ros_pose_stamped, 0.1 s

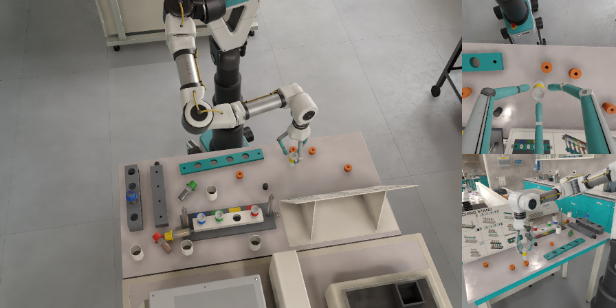R 475 58 70, -1 0 -100, 70 71 -1, 45, tips 0 -29 200, 25 14 200, -25 14 200. Base. Camera 1296 -630 1624, -50 25 -83, 44 90 1
pose: {position: {x: 0.4752, y: 0.0579, z: 0.0704}, orientation: {x: -0.380, y: -0.925, z: 0.003, w: 0.002}}
gripper: {position: 0.0446}
thumb: {thumb_x: 0.0000, thumb_y: -0.0290, thumb_z: 0.1996}
index: {index_x: 0.0246, index_y: 0.0143, index_z: 0.1999}
middle: {middle_x: -0.0249, middle_y: 0.0141, middle_z: 0.1998}
base: {forward: 0.0000, left: 0.0000, turn_left: 0.000}

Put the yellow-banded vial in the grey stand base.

pose: {position: {x: 0.4749, y: 0.0574, z: 0.0564}, orientation: {x: -0.380, y: -0.925, z: 0.002, w: 0.001}}
gripper: {position: 0.0447}
thumb: {thumb_x: 0.0000, thumb_y: -0.0293, thumb_z: 0.1996}
index: {index_x: 0.0247, index_y: 0.0144, index_z: 0.1998}
middle: {middle_x: -0.0246, middle_y: 0.0148, middle_z: 0.1995}
